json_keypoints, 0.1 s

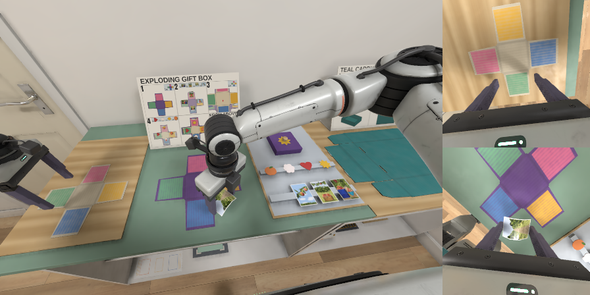R 364 -55 60, 1 -1 -100, 61 -79 1, 73. L 495 464 53, 0 0 -100, -100 4 0, 100. Base. Head -10 45. Camera 150 -14 503, 70 -12 -71, -17 -98 0
{"right": {"points": [362.9, -53.8, 180.3, 335.3, -17.9, 59.8, 391.9, -91.9, 60.8]}, "left": {"points": [494.9, 464.2, 172.8, 435.0, 466.4, 52.8, 554.9, 462.1, 52.8]}, "base": [0.0, 0.0, 0.000], "head": [-0.175, 0.786]}

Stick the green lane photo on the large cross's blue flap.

{"right": {"points": [363.5, -26.9, 174.3, 326.2, -0.7, 53.9, 402.7, -53.7, 54.6]}, "left": {"points": [494.9, 464.4, 173.4, 435.0, 466.5, 53.3, 554.9, 462.2, 53.4]}}
